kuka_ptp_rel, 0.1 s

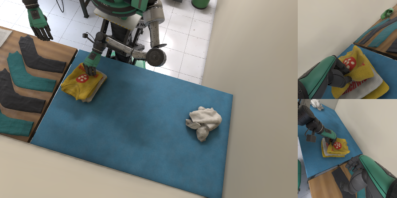R joints 70 92 -60 138 93 -55 2, 370 -213 215, 0 0 -100, 71 70 0, 46, tips 15 16 124, 21 77 125, 4 77 125, -13 77 122, -28 79 109. L joints 65 37 -97 129 -3 -90 94, 420 29 71, 36 0 -93, -93 3 -36, 0, tips 13 -37 125, 20 -52 126, 3 -51 126, -13 -47 122, -28 -49 109. Torso joints 266. Base. Camera 773 500 1031, -35 -7 -93, -43 90 9

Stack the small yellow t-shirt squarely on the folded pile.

R: GRIP(46.0)
L: PTP_REL {A1 -0.33, A2 0.10, A3 -0.43, A4 -0.08, A5 -1.16, A6 0.14, A7 0.47}
